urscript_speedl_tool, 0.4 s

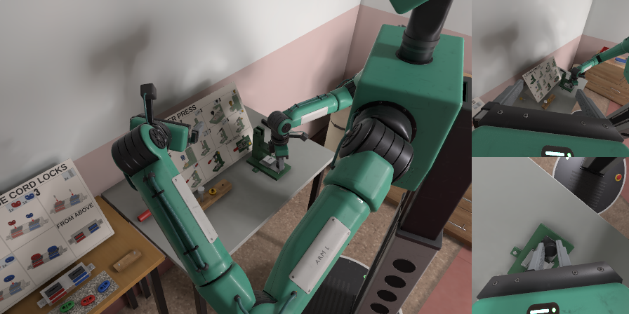R 187 1037 1086, 11 99 0, 5 0 -100, 24. L -135 512 671, 13 39 91, 98 10 -19, 110. Base. Camera 1081, 0 68 74, 100 -1 0

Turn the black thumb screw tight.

speedl(in_tool([-0.003, 0.008, 0.000, -0.13, 0.00, 1.17]), a=5) # right
rq_move(220) # right
speedl(in_tool([0.000, 0.000, 0.000, 0.00, 0.00, 0.00]), a=5) # left
rq_move(0) # left
set_base([0.000, 0.000, 0.000])
